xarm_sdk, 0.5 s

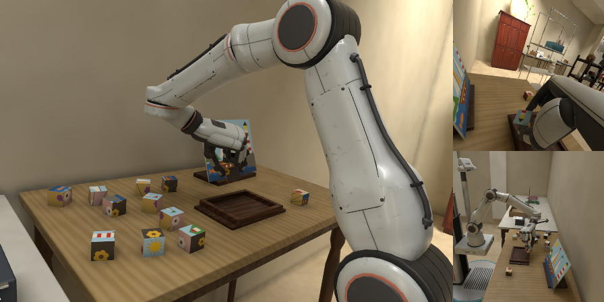R 585 -230 103, 8 -43 -90, -57 -76 31, 19, tips 22 39 176, 21 95 177, 9 64 89, -14 60 80, -31 59 72. Base. Camera -23 416 349, 69 -70 -21, -69 -71 11
arm.set_servo_cartesian([585.4, -230.2, 102.8, 160.7, -18.0, -30.7])
arm.set_gripper_position(117)
arm.move_thumb(21.6, 39.4, 176.1)
arm.move_index(21.1, 94.7, 177.3)
arm.move_middle(9.2, 64.3, 88.9)
arm.move_ring(-13.9, 60.0, 79.7)
arm.move_little(-31.0, 59.2, 72.4)
base.move(0.0, 0.0, 0.0)

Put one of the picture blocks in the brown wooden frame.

arm.set_servo_cartesian([573.4, -240.5, 100.2, 164.4, -28.3, -48.3])
arm.set_gripper_position(20)
arm.move_thumb(22.9, 60.3, 170.0)
arm.move_index(24.3, 74.0, 171.5)
arm.move_middle(9.2, 64.4, 88.9)
arm.move_ring(-14.1, 60.3, 79.3)
arm.move_little(-30.3, 58.8, 72.9)
